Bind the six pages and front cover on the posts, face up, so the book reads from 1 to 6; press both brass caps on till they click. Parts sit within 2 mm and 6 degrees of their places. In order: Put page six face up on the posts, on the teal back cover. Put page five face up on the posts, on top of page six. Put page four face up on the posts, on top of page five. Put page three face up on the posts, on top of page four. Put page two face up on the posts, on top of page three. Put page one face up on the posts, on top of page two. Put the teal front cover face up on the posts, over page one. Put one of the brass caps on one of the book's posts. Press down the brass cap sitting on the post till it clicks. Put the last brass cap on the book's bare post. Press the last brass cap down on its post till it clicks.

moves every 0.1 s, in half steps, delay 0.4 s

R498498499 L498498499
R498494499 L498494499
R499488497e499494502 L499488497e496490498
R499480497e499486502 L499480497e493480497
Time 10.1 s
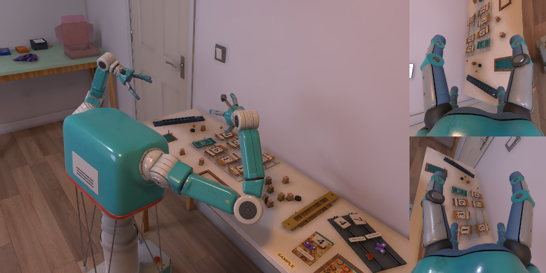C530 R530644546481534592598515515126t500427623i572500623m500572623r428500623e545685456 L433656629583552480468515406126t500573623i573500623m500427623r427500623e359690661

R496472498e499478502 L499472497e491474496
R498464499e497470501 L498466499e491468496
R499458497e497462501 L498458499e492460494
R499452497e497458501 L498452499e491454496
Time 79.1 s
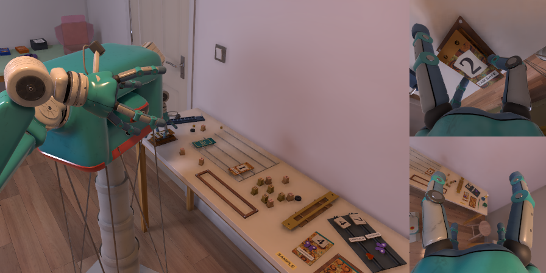C530 R474571404581534547545515412126t500427623i572500623m500572623r428500623e393612363 L453715624500600500560500420053t500532623i591500613m500466623r410500613e394651585

hold
Lt500499500i501500499
Li501500500m500501500
Lt500501500m500499500
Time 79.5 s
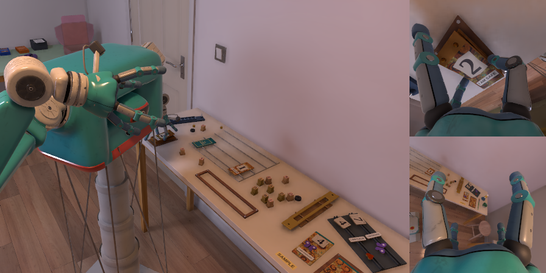C530 R474571404581534547545515412126t500427623i572500623m500572623r428500623e393612363 L453718624500600500560500420053t500532623i591500613m500466623r410500613e395652584

Lt500502500i499500500m500498500
Lt500504500m500496500
Lt500505500m500495500
Lt500506500i504500497r497500498
Li504500497r496500498
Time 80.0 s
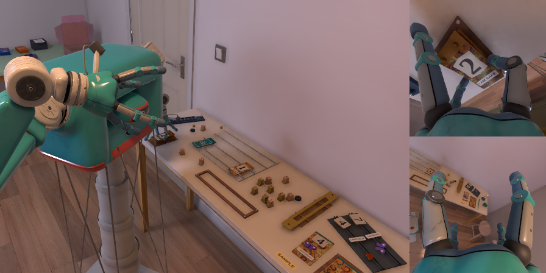C530 R474571404581534547545515412126t500427623i572500623m500572623r428500623e393612363 L453718624500600500560500420054t500533623i592500613m500465623r410500613e395652584

hold
Li506500495r497500498
L499496502i504500497r498500498
L500480500i504500496
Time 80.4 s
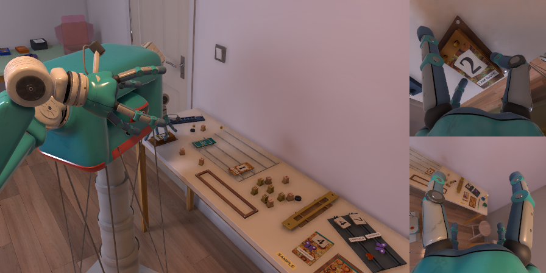C530 R474571404581534547545515412126t500427623i572500623m500572623r428500623e393612363 L453718624500600500560500420064t500538623i589500615m500461623r409500612e395652584

L503462497
L519456487i502500498r498500498
L543458473r497500497
L567470458499502502500
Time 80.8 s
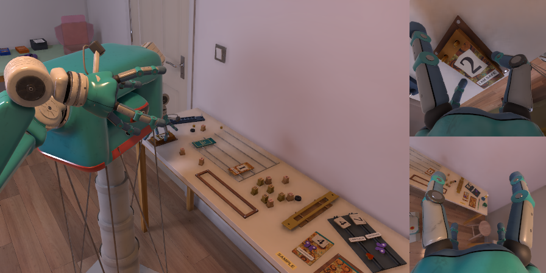C530 R474571404581534547545515412126t500427623i572500623m500572623r428500623e393612363 L453718624500600500560500420066t500540623i594500611m500460623r405500610e395652584

L583482448
L589490444502502501500
L589496444
L589498444500502500500
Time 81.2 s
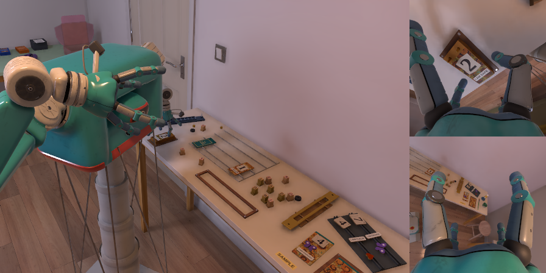C530 R474571404581534547545515412126t500427623i572500623m500572623r428500623e393612363 L458710621500600500560500420066t500540623i596500609m500460623r406500611e395652586

L592498443
L592498443500502500500
L592498443e592536500
L589498444500502500500
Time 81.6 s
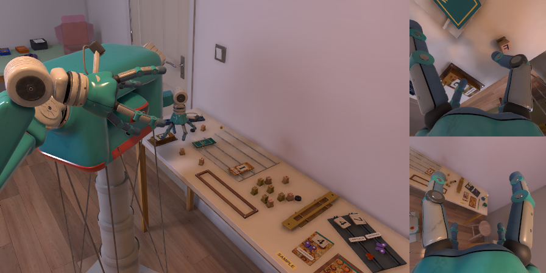C530 R474571404581534547545515412126t500427623i572500623m500572623r428500623e393612363 L480707607500600501559501419066t500540623i596500608m500460623r406500611e409663589

L589498444
L589498444500502500500
L589498444
L589498444498502499500e593508483
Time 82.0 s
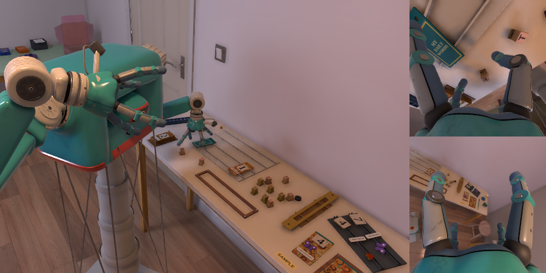C530 R474571404581534547545515412126t500427623i572500623m500572623r428500623e393612363 L497707596500600500558501419066t500540623i596500608m500460623r406500611e429673589

L589498444498502499500e591502484
L589502446500502500500e588496476
L589508446e584492470
L583516448
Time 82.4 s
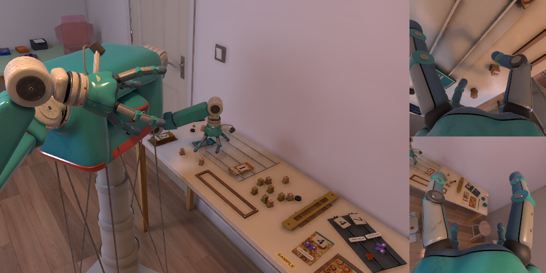C530 R474571404581534547545515412126t500427623i572500623m500572623r428500623e393612363 L517707584499600501557501418066t500540623i596500608m500460623r406500611e450678585

L574520453499502497500
L555518466
L534514478
L516508490500500500500
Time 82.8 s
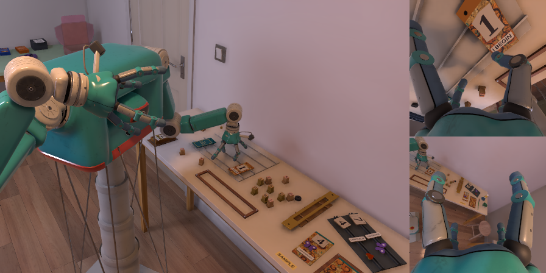C530 R474571404581534547545515412126t500427623i572500623m500572623r428500623e393612363 L540709570499600500556501417066t500540623i596500608m500460623r406500611e470677580

hold
hold
hold
hold
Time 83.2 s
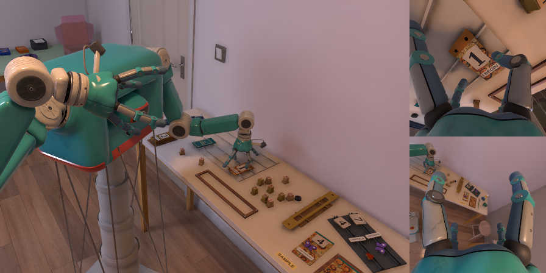C530 R474571404581534547545515412126t500427623i572500623m500572623r428500623e393612363 L551713563500600500555500416066t500540623i596500608m500460623r406500611e481674574

L501510498t500499500m500501500r498500498
L501524498t500494499i499500501m500508499
L501528498t500498500i501500500m500502500
L500524500t500493499i499500501m500510498r498500498
L500512500t500501500i500500499m500498500r497500497
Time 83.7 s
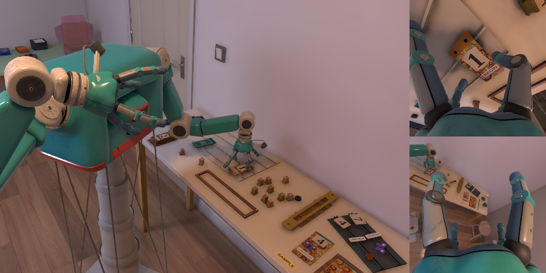C530 R474571404581534547545515412126t500427623i572500623m500572623r428500623e393612363 L551714563500600500555500416066t500540623i596500608m500460623r406500611e482674574

hold
L499498502i502500498
Li502500498
Lt500496500m500504500r497500497
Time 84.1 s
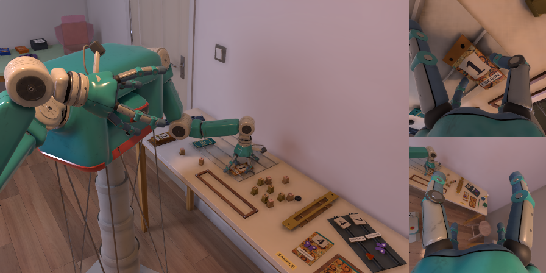C530 R474571404581534547545515412126t500427623i572500623m500572623r428500623e393612363 L552720563500600500555500416055t500535623i596500609m500466623r407500611e481675573

hold
Lt500496500
Lt500500501i503500497m500501500
Lt500499500i502500498m500503500r498500498
Lt500498500i501500499r498500499
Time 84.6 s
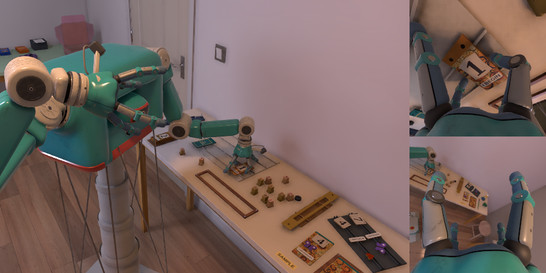C530 R474571404581534547545515412126t500427623i572500623m500572623r428500623e393612363 L552720563500600500555500416060t500537623i593500611m500463623r407500611e481675573

Lr499500499
Lt500497499m500503499
hold
Li502500499r502500501
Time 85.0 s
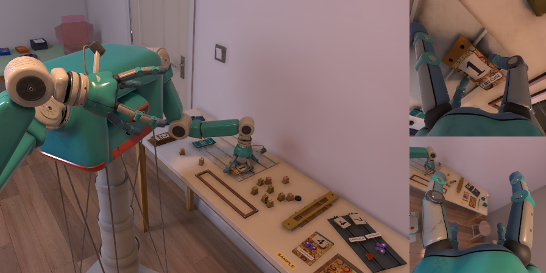C530 R474571404581534547545515412126t500427623i572500623m500572623r428500623e393612363 L552720563500600500555500416054t500534623i593500612m500466623r407500612e481675573

Lr502500502
L498494499t500498500
L500480500
L497464501i499500501r500500499
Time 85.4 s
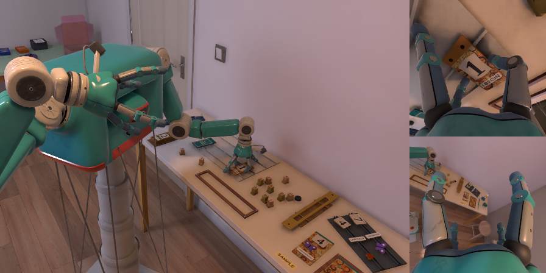C530 R474571404581534547545515412126t500427623i572500623m500572623r428500623e393612363 L552720563500600500555500416052t500533623i592500613m500467623r407500611e481675573

L491454505
L479450512e488502517
L452460528i500500499
L425474543498500499500
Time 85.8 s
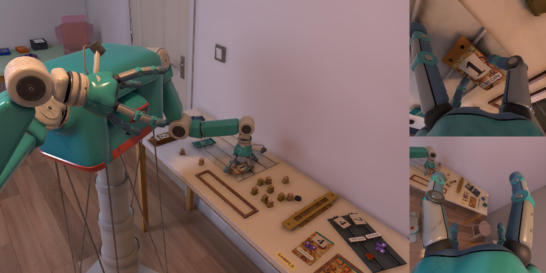C530 R474571404581534547545515412126t500427623i572500623m500572623r428500623e393612363 L552718563500600500555500416053t500533623i593500611m500467623r408500612e481675573

L413486550
L410492553500498500500
L410498553e413506533
L412500552e411500532
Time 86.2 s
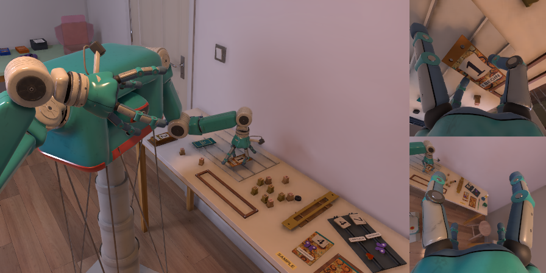C530 R474571404581534547545515412126t500427623i572500623m500572623r428500623e393612363 L546709566500600500555500417053t500533623i592500612m500467623r411500614e478675576

L412500552e411494527
L412498552500498500500e408488524
L410498551e405482520
L410500551e405478516
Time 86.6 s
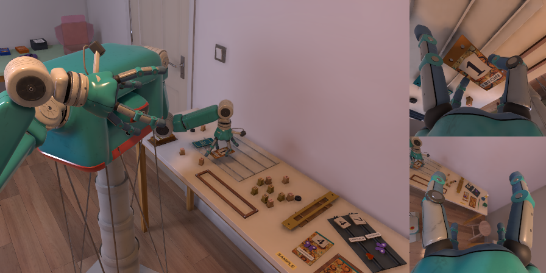C530 R474571404581534547545515412126t500427623i572500623m500572623r428500623e393612363 L529707576501600500556499417053t500533623i589500614m500467623r411500615e459678583

L412500552500498500500e407472510
L412498552e409466507
L413498550e412460504
L412500552499498502500e414456500
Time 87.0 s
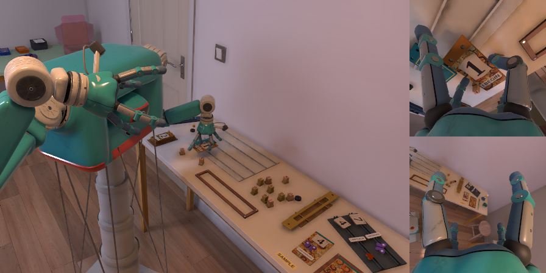C530 R474571404581534547545515412126t500427623i572500623m500572623r428500623e393612363 L507707589501600500557499418053t500533623i589500614m500467623r411500615e438675588

L411500554e417452495
L412500552500498500500e423448491
L412500552e426446488
L413502550500498500500e436450486
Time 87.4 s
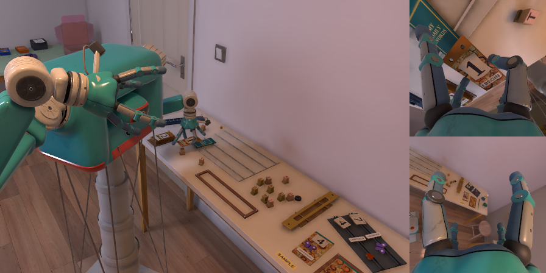C530 R474571404581534547545515412126t500427623i572500623m500572623r428500623e393612363 L488707600501600500558499418053t500533623i589500614m500467623r411500615e418668590

L418508548e447454487
L426510545501498503500e460462486
L444508536e478480481
L463506523e490492484
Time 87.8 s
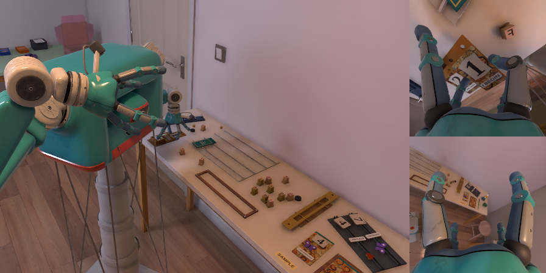C530 R474571404581534547545515412126t500427623i572500623m500572623r428500623e393612363 L468708612500600500559499419053t500533623i589500614m500467623r411500615e400656588

L482504510
hold
L500498500
hold
